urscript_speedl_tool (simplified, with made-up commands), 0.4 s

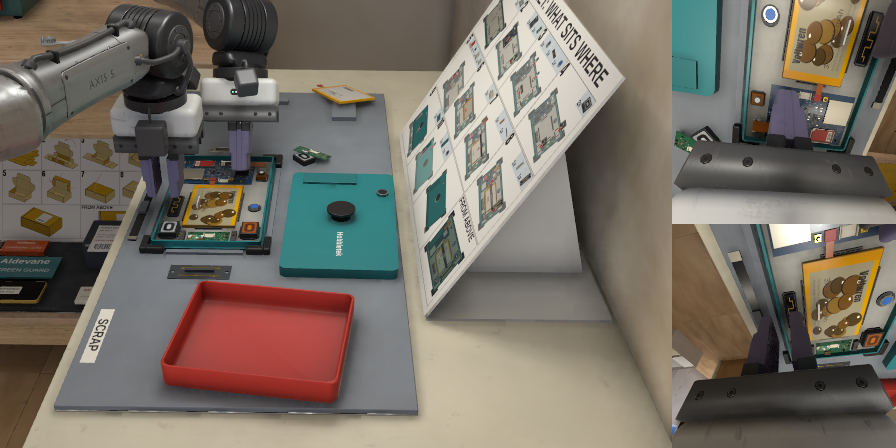R -200 470 837, 0 100 0, 100 0 -1, 16. L -118 483 916, 0 90 -44, -100 0 0, 0. Base. Camera 518, 1 53 85, 100 -1 0

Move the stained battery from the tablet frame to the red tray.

right: speedl(in_tool([0.001, 0.079, 0.002, 0.00, 0.00, 0.00]), a=5)
right: rq_move(212)
left: speedl(in_tool([0.000, 0.000, 0.000, 0.00, 0.00, 0.00]), a=5)
left: rq_move(254)
set_base([0.000, 0.000, 0.000])
